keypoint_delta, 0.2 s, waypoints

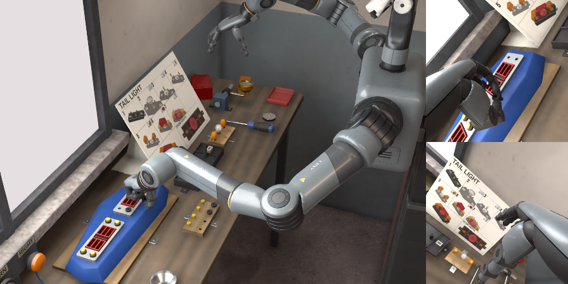R 55 821 1749, 0 100 0, -96 0 28, 96, tips 17 -13 122, 29 106 123, 6 107 125, -18 107 121. L -197 1097 1300, -1 100 3, 65 3 -76, 5, tips 17 -31 107, 25 -59 109, 6 -45 65, -13 -42 58. Base. Camera 1181, 0 56 83, 100 -1 0

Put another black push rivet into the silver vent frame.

R500500500500500500500500500t500500500 L460501500492501506498500499t501496499i500503499m500500500r500500500 B500500500
